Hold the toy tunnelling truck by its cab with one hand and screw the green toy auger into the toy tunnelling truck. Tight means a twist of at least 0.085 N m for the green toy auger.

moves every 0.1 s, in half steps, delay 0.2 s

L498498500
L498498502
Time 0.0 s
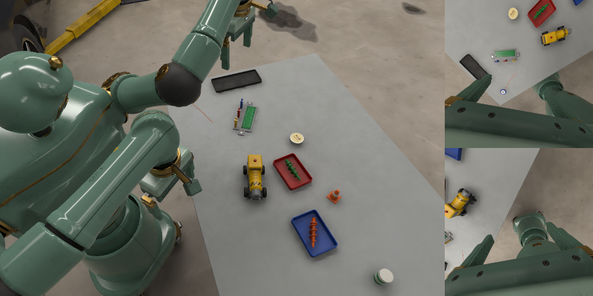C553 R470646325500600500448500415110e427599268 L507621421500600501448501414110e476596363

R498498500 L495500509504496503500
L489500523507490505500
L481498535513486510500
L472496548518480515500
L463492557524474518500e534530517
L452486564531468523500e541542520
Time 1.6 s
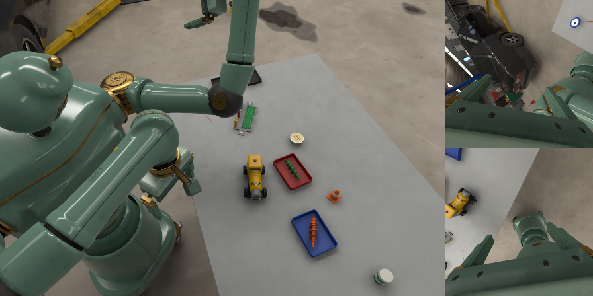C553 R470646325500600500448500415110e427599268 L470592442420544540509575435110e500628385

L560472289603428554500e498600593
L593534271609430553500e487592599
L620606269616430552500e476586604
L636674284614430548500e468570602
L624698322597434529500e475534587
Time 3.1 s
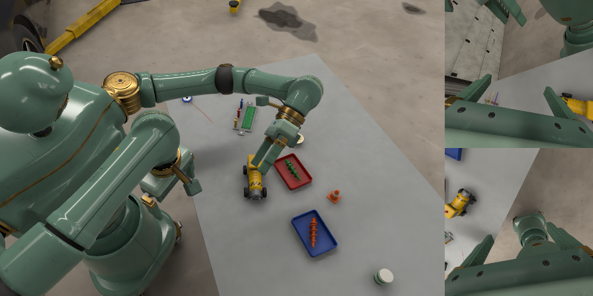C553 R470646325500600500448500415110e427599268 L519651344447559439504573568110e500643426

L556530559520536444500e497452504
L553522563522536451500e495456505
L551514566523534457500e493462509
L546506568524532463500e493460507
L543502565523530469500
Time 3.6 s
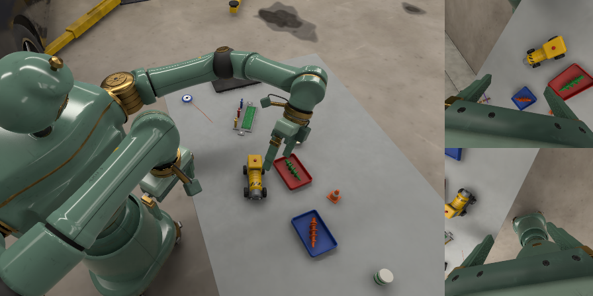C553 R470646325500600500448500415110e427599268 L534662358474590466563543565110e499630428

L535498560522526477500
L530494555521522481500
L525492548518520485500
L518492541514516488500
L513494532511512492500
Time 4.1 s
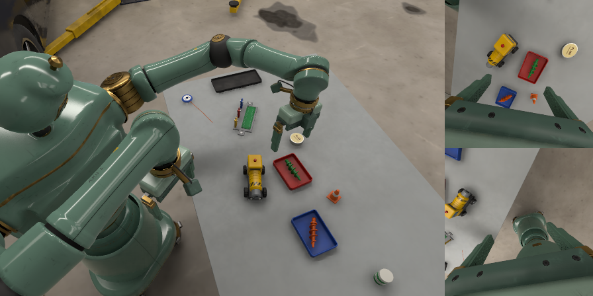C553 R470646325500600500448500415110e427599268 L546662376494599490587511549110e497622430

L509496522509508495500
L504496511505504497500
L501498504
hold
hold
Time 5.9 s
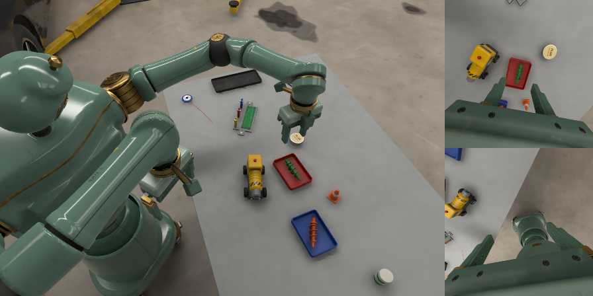C553 R470646325500600500448500415110e427599268 L549671384500600500592500540039e496623433

L500566502
L500540502
L498520500
L498508500
hold
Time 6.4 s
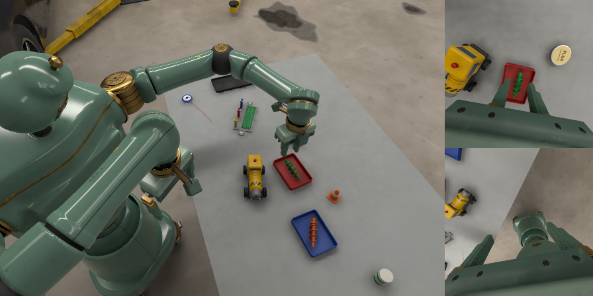C553 R470646325500600500448500415110e427599268 L550689384500600500592500540036e497633434

hold
hold
L500510500
L502524500
L504538501
L504548501500502500500
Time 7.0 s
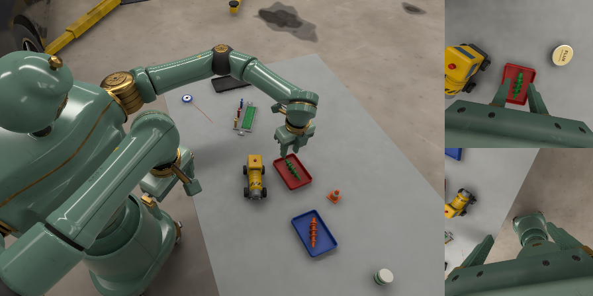C553 R470646325500600500448500415110e427599268 L550691384500600500592500540036e497634434

L502544500
L500534500
L500528500
L498522500
L498512500
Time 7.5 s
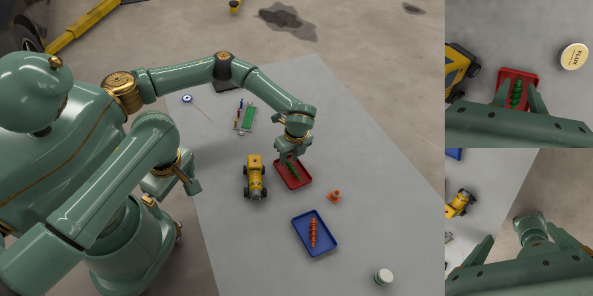C553 R470646325500600500448500415110e427599268 L550702384500600500592500539036e498639433

hold
hold
L500498502500500500464
hold
L498498500
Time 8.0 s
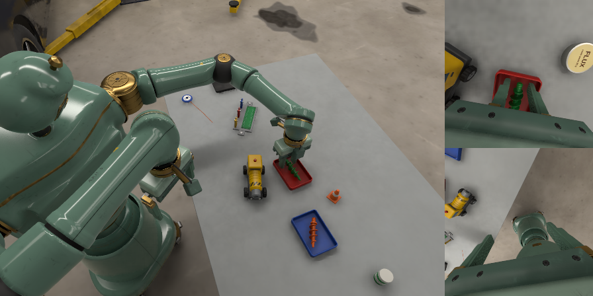C553 R470646325500600500448500415110e427599268 L550706384500600500592500539036e498640433

hold
hold
hold
R504502499505500497460 L498486498
R509506493509500491460 L495470493
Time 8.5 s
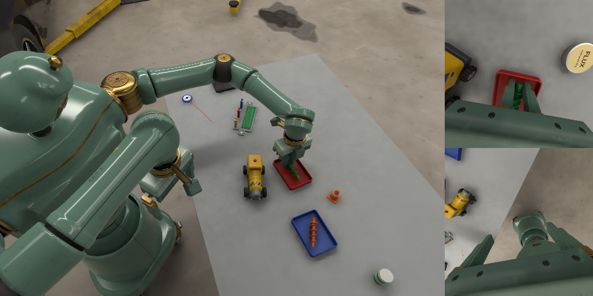C553 R470646325500600500448500415110e427599268 L550705384500600500592500539018e498640433

R516512486516500486460 L492452487
R523516483523500483474 L489436480500502500500
R527520482527500480500 L483428467498508500500
R527520480528500478500 L476432456498516500500
R529518480530500476500 L470444447498524500500
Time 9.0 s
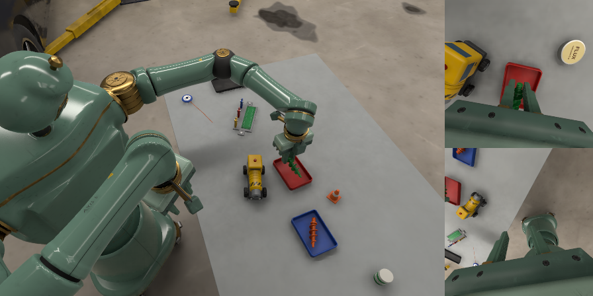C553 R475649322511598514449518416044e425605259 L549694381500600500593500538018e498636433

R530518478530500476500 L468462443498528502500
R530518478528500478500 L468474441496530501500
R529516480528500478500 L468478441496532501500
R529516480530500476500 L468478443496532501500
R528516478530500476500 L468478445496530499500
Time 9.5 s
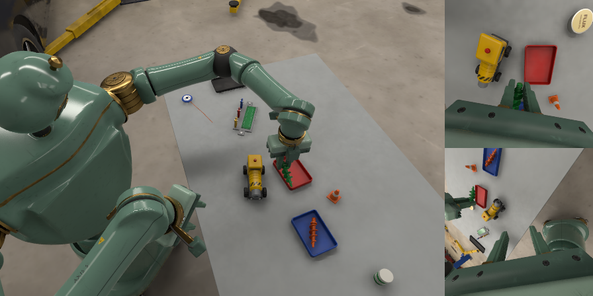C553 R483655316532586540456550425044e420623243 L541682365499600497599501514018e499630428

R528516476528500478500 L468480445496530499500
R528516478528500478500 L468480443496532501500
R530514478530500476500 L468480443498532502500
R528514478530500476500 L468480443498530500500
R528514478530500478500 L468480443496530499500
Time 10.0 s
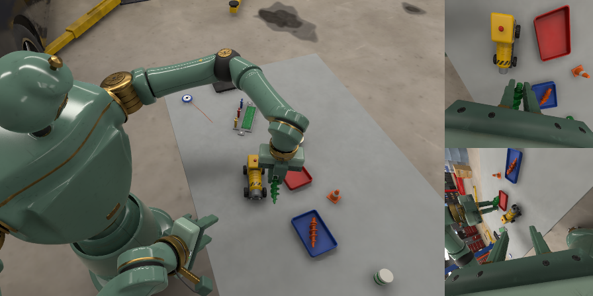C553 R491659310548564560470576443044e411642234 L532677350497600495599502483018e501627419

R528512478530500478500 L468478445496532501500
R527510482530500476500 L468478445496532501500
R526510488528502476500 L470480445496530499500
R526506502528502478500 L471482449496528499500
R524500514525500480500 L474484456496524501500
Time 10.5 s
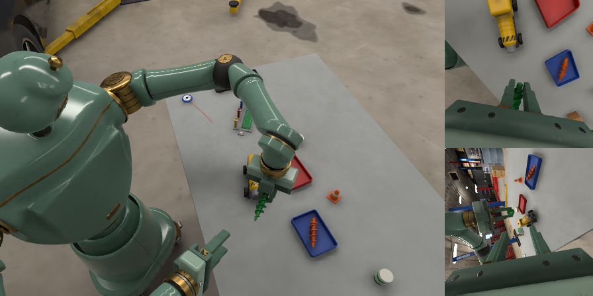C553 R499663304558533574489594466044e404662234 L523671334495600493589502455018e501623408

R518498515518500485500 L480488469498518502500
R510498514513502492500 L487490480498512500500
R505498509507500495500 L493494491
R501498504 L496498497
hold
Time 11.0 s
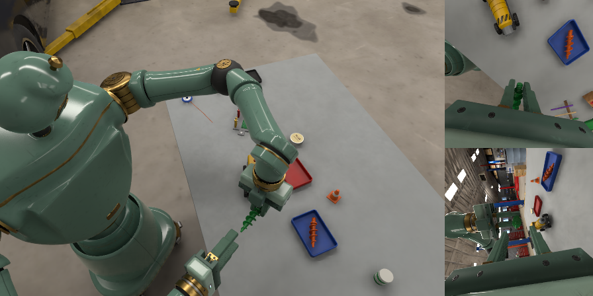C553 R504663307562511578502599484044e404676241 L518668325493599492580501440018e501621399

L498498500500502500500
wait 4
R498498502 L500500502
hold
R498498502
hold
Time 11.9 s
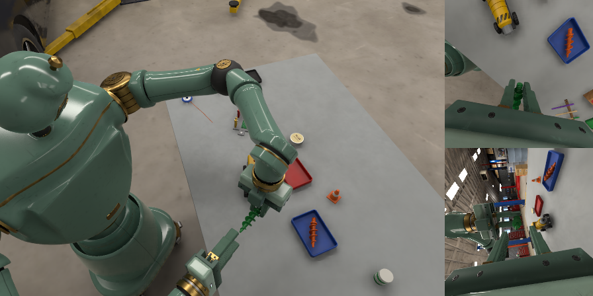C553 R504663307562511578503599484044e404677242 L518668325493599492579501439018e501621399

hold
R506500511 L498500502
R515502520 L495502503502498498500
R522502530
R525502536 L498500502
R527504536 L498500502
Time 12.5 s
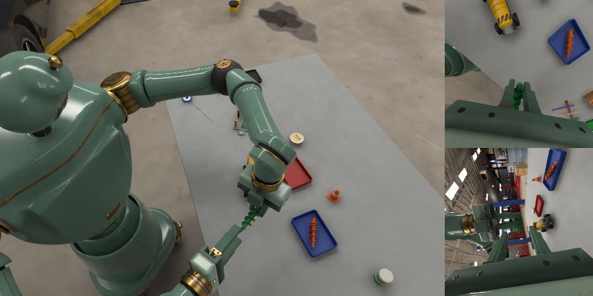C553 R506664310562511578503599484044e406677243 L518669325494600493580501440018e501621399

R527504536
R524504532
R517502525
R508498513
hold
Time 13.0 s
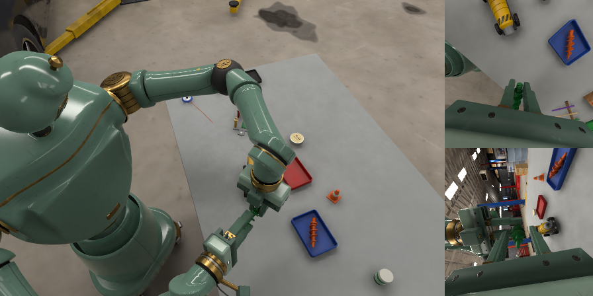C553 R514665319562511578503599484044e414676249 L518669325494600493580501440018e501621399

hold
R498500500500500500460
R500500500500500500460
R500498500500500500461
hold
hold
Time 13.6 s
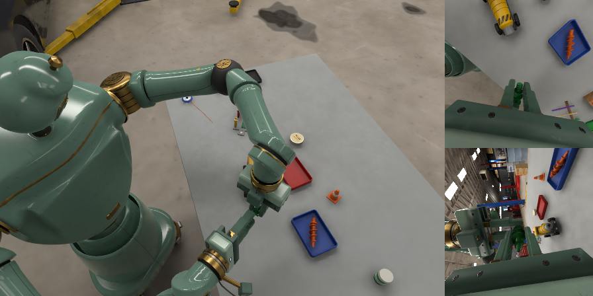C553 R514665320562511578503599484024e416676251 L518669325494600493580501440018e501621399

hold
L498500500500500500523
hold
hold
hold
L505500509
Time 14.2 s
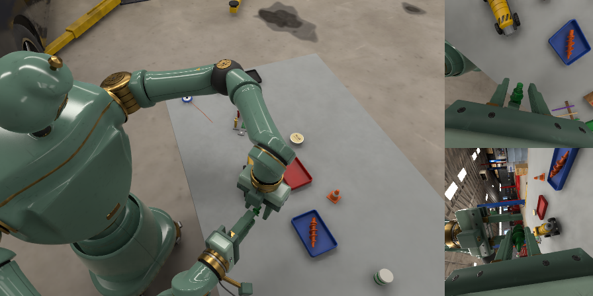C553 R514665320562511578503599484023e416676251 L518669325494600493580501440041e501621399

L513500520
L522504540500496498536
L529508563502492498500
L523510576504484499500
L508512584504472499500
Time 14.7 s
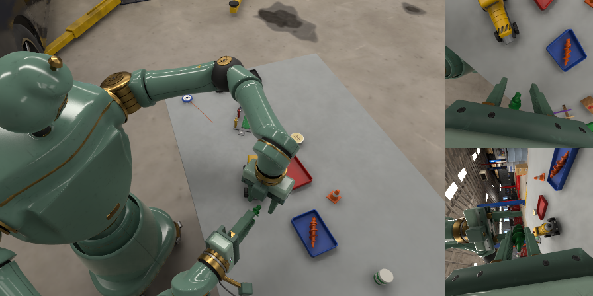C553 R514665320562511578503599484023e416676251 L521670331495600493581500442064e501622403

L495512584504466499500
L491512584506464499500
L490514581506466499500
L490514581506466499500
L490512579506466499500
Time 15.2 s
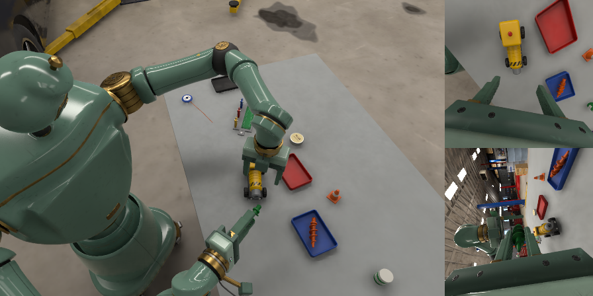C553 R514665320562511578503599484023e416676251 L523673354498600496594501467077e499624423

L491512573506468501500
L493510560504474501500
L494506542504482499500
L496502526502490498500
L498500512502496500500
